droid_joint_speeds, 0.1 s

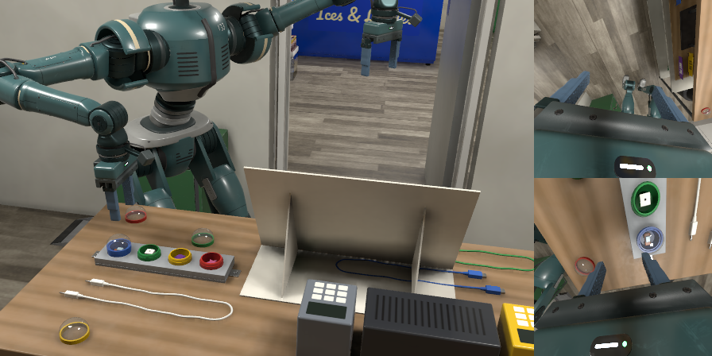R joints 75 90 -83 117 -94 80 -8, 352 -419 874, 4 2 -100, 57 -82 1, 64. L joints 126 45 -113 82 -66 98 -147, 500 290 1095, 0 0 -100, 0 -100 0, 110. Torso joints 349. Base. Camera 1387 -963 1492, -65 62 -43, 69 73 1

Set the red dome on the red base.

[0.18, 0.42, -0.28, 0.78, 0.06, -0.27, -0.83, 0.42, 0.03, -0.02, 0.01, -0.05, 0.02, 0.05, -0.01, 0.00, -0.023, 0.000, 0.000, 0.00]
